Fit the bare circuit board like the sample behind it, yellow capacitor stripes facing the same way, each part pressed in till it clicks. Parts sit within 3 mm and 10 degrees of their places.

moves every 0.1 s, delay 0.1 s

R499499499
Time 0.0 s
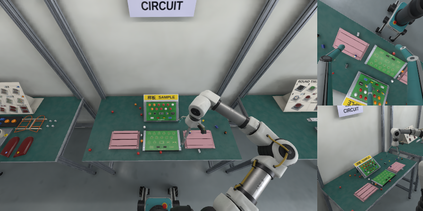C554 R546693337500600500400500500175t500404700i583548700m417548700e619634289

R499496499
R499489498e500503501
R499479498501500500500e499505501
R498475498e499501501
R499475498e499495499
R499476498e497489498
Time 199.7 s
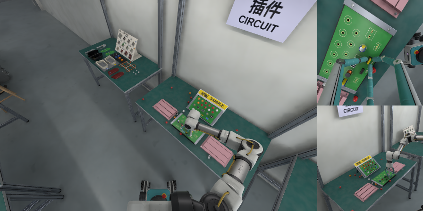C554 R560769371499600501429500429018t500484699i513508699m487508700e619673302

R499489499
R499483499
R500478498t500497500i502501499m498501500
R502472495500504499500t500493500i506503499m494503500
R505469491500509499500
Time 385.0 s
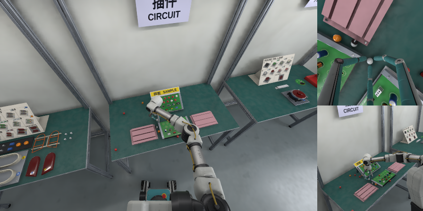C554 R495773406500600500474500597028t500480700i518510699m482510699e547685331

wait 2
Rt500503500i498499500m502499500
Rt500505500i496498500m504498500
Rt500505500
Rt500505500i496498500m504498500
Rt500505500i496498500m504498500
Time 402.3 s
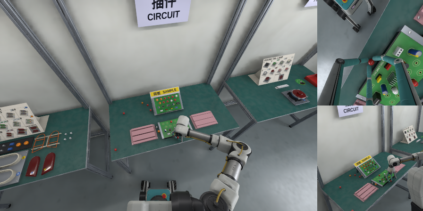C554 R542774361501600500475500597018t500487697i516506699m484506698e612686304

Rt500495501i501503500m499503500
Rt500494502i501503501m498503501
Rt500495502i501503501m498503501
Rm499502501
Rt500498501
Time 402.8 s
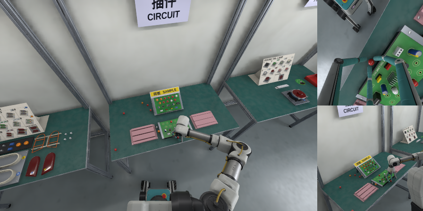C554 R542774361501600500475500597026t500481699i517510699m482509699e612686304

hold
hold
R499498500
R498498501
R498498503
R498498503e500496502
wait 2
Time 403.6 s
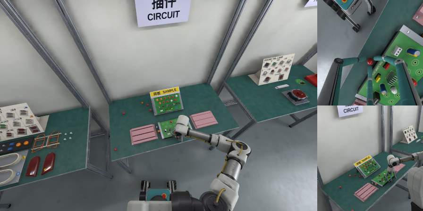C554 R541773362501600500474500597028t500479700i517510700m482510699e612686305

hold
Rt500503500i497499500m502499500
Rt500505500i496498500m504498500
Rt500505500i496497500
Rt500505500i496497500m504498500
Rt500505500i496497500m504498500
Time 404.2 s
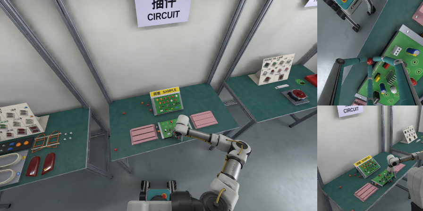C554 R541773362501600500475500597020t500484700i514508700m485508699e612685305

Rt500505500i495498500m504498500
Rt500507498i491495497m508495497
Rt500519492i476486488m524486489
Rt500530486i462477478m538478479
Rt500532484i459476475m541476476
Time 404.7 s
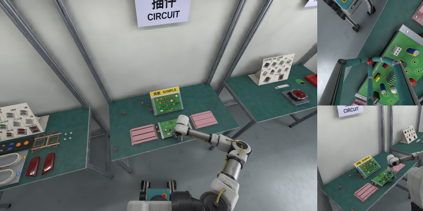C554 R542773362501600500475500597014t500487700i511507700m487507699e612685305

hold
Rt500530486i460475476
Rm541476476
Rt500529487
hold
hold
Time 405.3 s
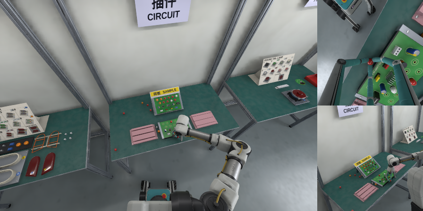C554 R542773362501600500475500597012t500489698i510508699m488508699e612685305

R499490500
R499481501501500500500
R498469509
R497464518501500500500
R496463533502500501500
R495467544
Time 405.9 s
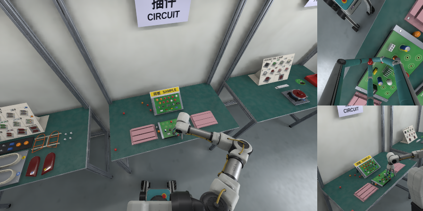C554 R541765365500600501475499597012t500489698i510508699m488508699e612682307

R495474552502500501500
R494481555503500500500i460474475m542476475e474489524
R494490554503500500500
R495496552503500500500
R495506545
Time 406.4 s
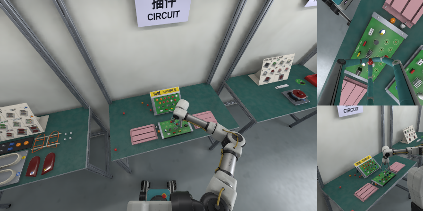C554 R539755387499600504475496597012t500489698i511507699m488508699e602677316

R496512536503500500500
R497517522
R499516510
R499511502t500528488
hold
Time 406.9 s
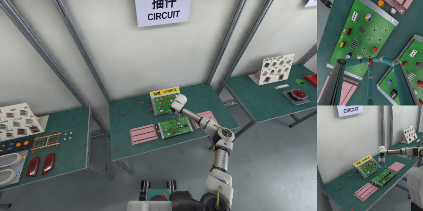C554 R538760402499600506475494597012t500489698i511507699m488508699e592679322

hold
R499499499
hold
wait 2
R499506499
R500513499
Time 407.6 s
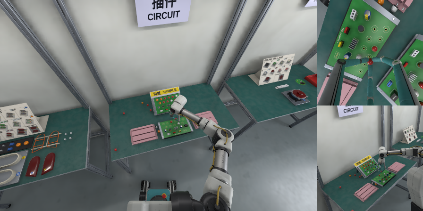C554 R538762402499600507475493596012t500489698i511507699m488508699e592680322

R500517499
R500516499
R499511499
R499507499i459475474m542477475
R499504499
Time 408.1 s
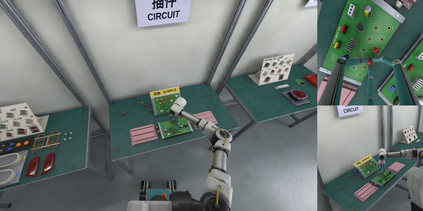C554 R538768402499600507475493596012t500489698i511507699m488508699e590683321

R499503499
hold
R499501499
R499500499
hold
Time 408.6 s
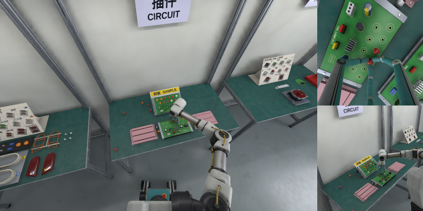C554 R538770402499600507475493596012t500489698i511507699m489508699e590684321

hold
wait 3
Rt500528489i459476475
hold
hold
R499501499
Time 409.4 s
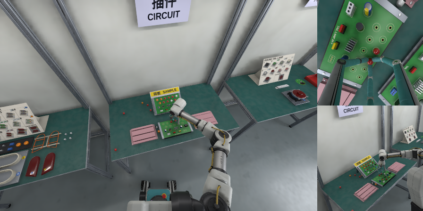C554 R538770402499600507475493596012t500488698i511507699m488507699e590684321

R499503499
R499506499
R499508499e498501500
R499509499
R499510499
R499511499
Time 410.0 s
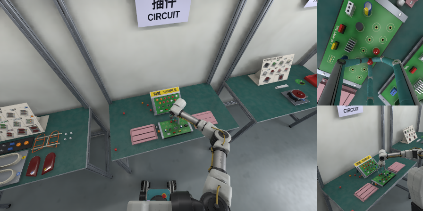C554 R538771403499600507475493596012t500488698i511506699m489507698e590684322

R499509499
R500505499t500532485i460477477m539477478
R500501499
R500497499
R499494499500500500500
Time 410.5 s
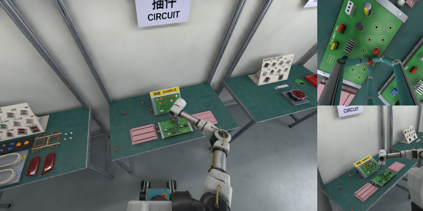C554 R538771403499600507475493596012t500488698i511506699m488507698e590684323

R499494499
R499494499
hold
hold
R499496499t500516494i479487490m521488490
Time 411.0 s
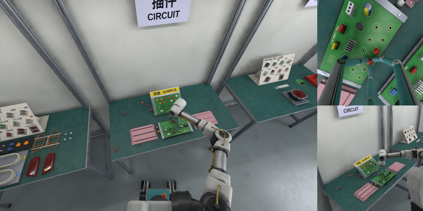C554 R538770402498600507474493596012t500488698i511506699m488507699e590684321

R499497499t500501500i500500501m500500501
R499498499t500499500i501501500m499501500
Rt500499500i501501500m499501500
Rt500499499i501501499m499501499
Rt500499499i501501499m498501499
Rt500499500i501501500m498501500
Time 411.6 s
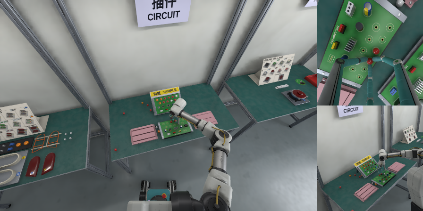C554 R538770402498600507475493596019t500484698i513508699m486508699e590684321

Rt500499500i501501500
hold
Rt500499500i503501500
R499500498t500498501i503501500m499501500
Rt500498501
Rt500498501i501501500
hold
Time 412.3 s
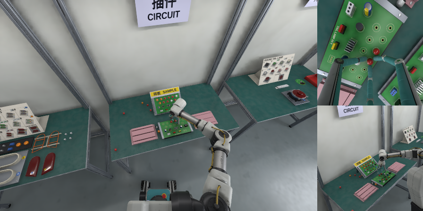C554 R538770402499600507475493596026t500481699i517510699m483510699e590684321

hold
R500494499
R500489499
R499482499
R498477498500499500500t500498500i501500500m499501500
R494470496500497500500
R489466493499494500500
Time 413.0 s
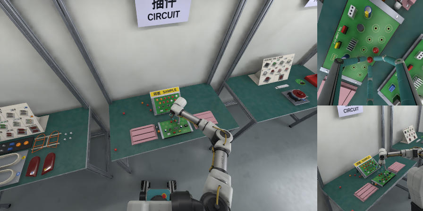C554 R538766402499600507474493596027t500480699i517510699m483510699e591682321

R475469484499490499500e499485505
R462476476498487498500
R452484470498485498500
R449491468497484499500
R448497467497483499500
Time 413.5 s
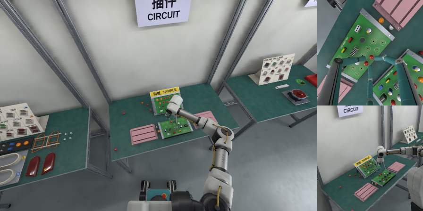C554 R527754395499600505460495591029t500479699i518510699m482511699e590677323

R449502467498483499500
R450507468498484499500
R454511470498485499500e477506507
R461516475498487499500
R470519481498488500500
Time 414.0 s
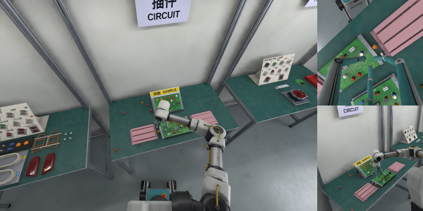C554 R505756381500600502439498579029t500479699i518510699m482511699e581679327

R482521488499492500500
R491519494499495500500
R497512497
hold
hold
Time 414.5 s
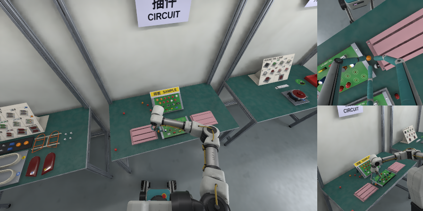C554 R498764376500600500429500571029t500479699i518510699m482511699e575683328

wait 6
R499498500
hold
hold
hold
R499504500
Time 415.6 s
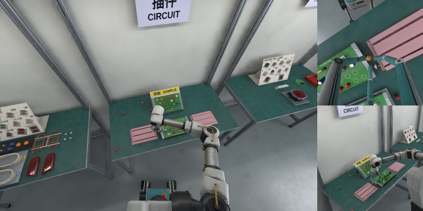C554 R498764376500600500429500571029t500479699i518510699m482511699e575683328

R499509500501500500500
R499513500
R499513500
R499512500
R499513499
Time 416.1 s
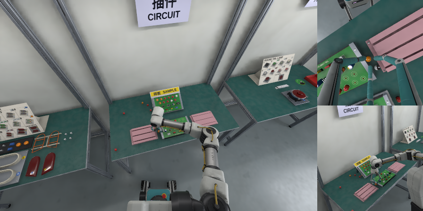C554 R498768376500600500429500571029t500479699i518510699m482511699e575685327

R499512499
R499511499
hold
hold
hold
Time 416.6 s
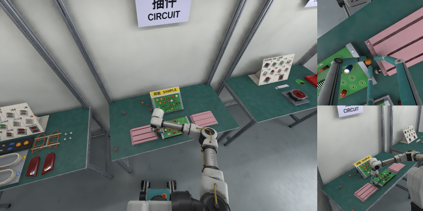C554 R498774377500600500429500571028t500479699i518510699m483511699e574688327

Rt500500501m499499501
hold
hold
Rm498499500
Rt500504500i498499500m502497500
Rt500507498i494497498m506495498
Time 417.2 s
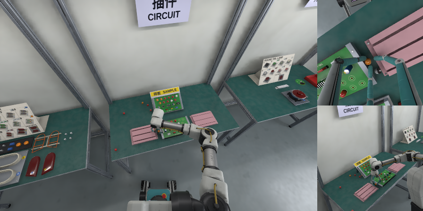C554 R498774377500600501429500571028t500479700i518510699m483511700e574688327

Rt500515495i483491494m517489494
Rt500515495i481490494m519489493
Rt500503499i495497499m505497498
Rm504498499
Rt500501500i497498499m503498499
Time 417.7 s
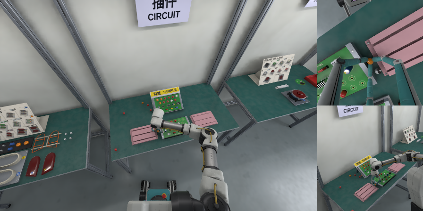C554 R498774377500600501429500571015t500486698i513507698m488507698e574688326

Rt500501500i498499499m502499499
hold
hold
Rm503499500
R498498499
R497498498t500502499i496499499
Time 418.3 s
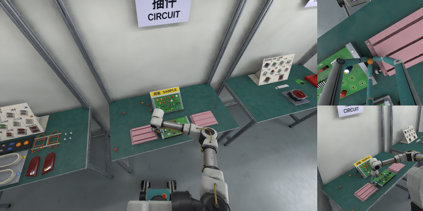C554 R498774377500600501429500571017t500485699i513507698m487507698e574688327

R496498498t500502500i497499499m503498499
R496498498
R496499498t500501500i498499500
Ri499499500m501500499
R498500499t500500499m501500500
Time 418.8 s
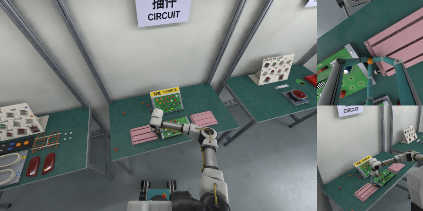C554 R496773376500600501429500571017t500485699i513508698m487507699e573688327

R499500499t500501500i499500500
R499500499t500499500i500500499m499500500
Ri501501500
Rt500498500i502501500m498501500
Rt500498500m498501500
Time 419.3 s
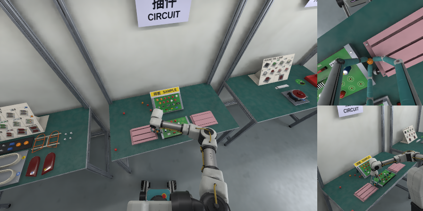C554 R496774376500600501429500571019t500484699i514508698m486507699e573688327

Rt500496500i503502500m497502500
R500499499i502501500m497502500
R502499500t500497501
Ri501501501
hold
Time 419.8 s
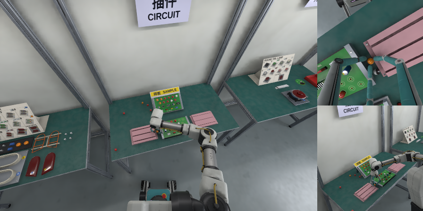C554 R496774376500600501429500571027t500480699i517510699m483510699e573688327

hold
hold
hold
R500498499t500503499i498498499m502499500
R501498498t500507498i492495498m508496498
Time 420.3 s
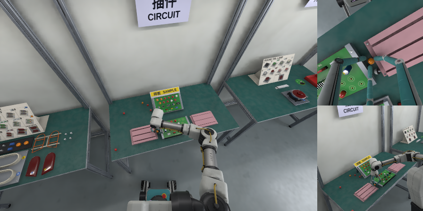C554 R497774376500600501429500571028t500479700i517510699m482510699e573688327

R502498498t500514495i483490494m516491494
R502498498t500499501i501501501m499501501
hold
Rt500496502i505503502
hold
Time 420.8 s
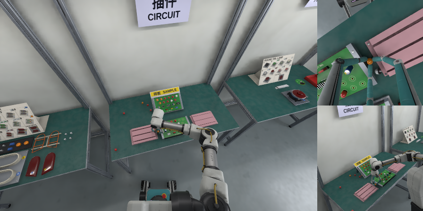C554 R498774376500600501429500571021t500483699i514508699m485508699e574688326

Ri501500500
hold
Ri499500500
hold
hold
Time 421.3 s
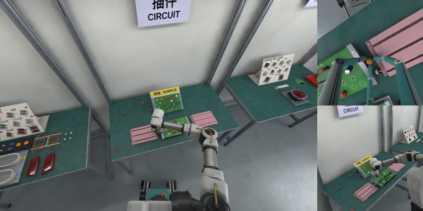C554 R498774376500600501429500571024t500481700i516509700m484509700e574688326

Rt500503500i498498500m502498500
Rt500506500i495497500m504497500
Rm504497500
Rt500506500i495497500m505498500
Rt500504498i495497498m505498498
Rt500510496i487492495m513493495
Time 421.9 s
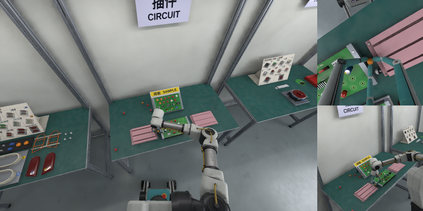C554 R498773376500600501429500571017t500486700i513508700m487508700e574688326

Rt500515494i480488491m520488491
Rt500516494i478487490m521487491
hold
hold
hold
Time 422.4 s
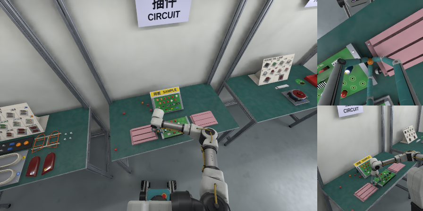C554 R498774376500600501429500571014t500488699i511507700m488507699e574688326

hold
R500498499t500524490i469482483m531482484
R500496499t500531486i460477477m540477477
Rt500531486i460476476m541476476
Ri460476476
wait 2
R500489501
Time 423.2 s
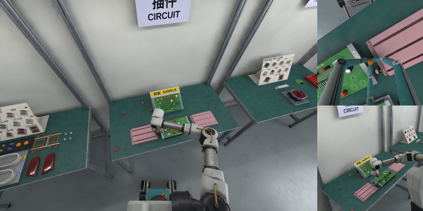C554 R498773376500600501429500571012t500489698i511507699m488507699e575688326

R503479503499500500500e503487504
R513470513498500501500
R524468524497500501500
R535471535496501502500
R539478539495501502500
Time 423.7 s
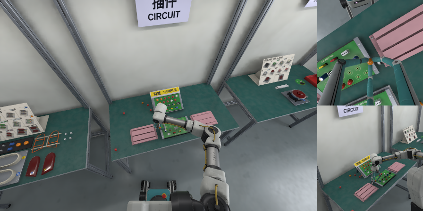C554 R504763382499600498429501571012t500489698i511507699m488507699e577683328

R538486538496500502500
R534495533497500501500
R524503524498500500500
R515508515499500500500
R506507506
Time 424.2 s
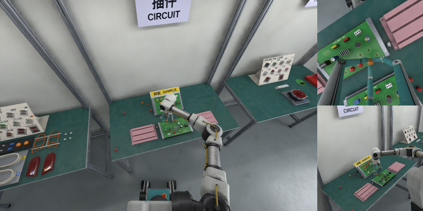C554 R518760396497600492430503571012t500489698i511507699m488507699e577678328

hold
R500500499t500529487m542476475
hold
hold
hold
hold
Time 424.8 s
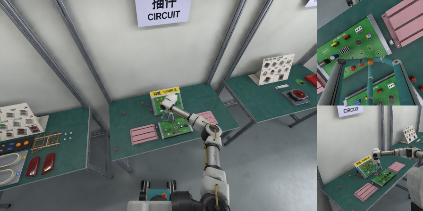C554 R519762397496600492430503571012t500489698i511507699m488507699e576679328

R500506500498500501500
R500513500495500502500
R500517500494500502500
R500516500495500502500
R500511499i459476475
R500507499
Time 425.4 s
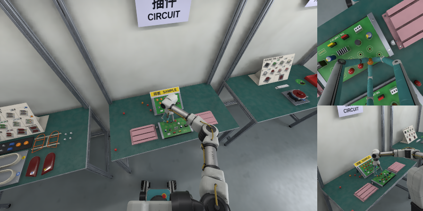C554 R519767397494599486430506571012t500489698i511507699m488507699e572681329

R500504499
R499503499
R499503499
hold
R499503499
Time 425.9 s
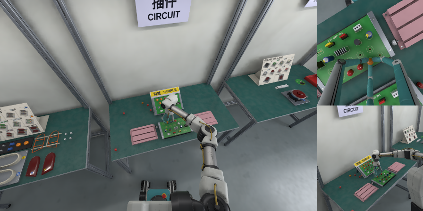C554 R520769397493599486430506571012t500489698i511507699m488507699e571682329

hold
hold
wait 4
R499502498
R499500498
Rt500529488
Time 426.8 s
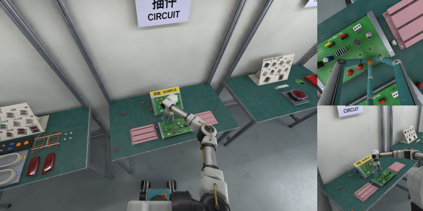C554 R520769398493599485430506571012t500488698i511507699m488507699e571682330

R499499499
hold
hold
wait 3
R499497499
R499496499e500495501
